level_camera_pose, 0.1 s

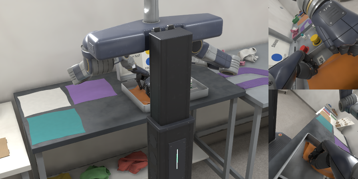R 73 883 1652, -1 100 0, -90 -1 -43, 0, tips 15 37 125, 24 47 125, 5 48 125, -10 43 56, -22 42 51. L 18 883 1780, -1 100 0, -90 -1 -43, 0, tips 15 -37 125, 25 -48 125, 7 -49 126, -10 -43 56, -22 -42 51. Base. Camera 924, -2 45 89, 100 3 0
R518721663499600500410499457000t500500500i500500500m500500500r500500500l500500500 L504721695499600500410499457000t500500500i500500500m500500500r500500500l500500500 B500500500

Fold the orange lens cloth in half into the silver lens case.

R519721663500600500410500457000t502521492i497492497m500491495r499500500 Lt502478492i495508496m498510494r500501500
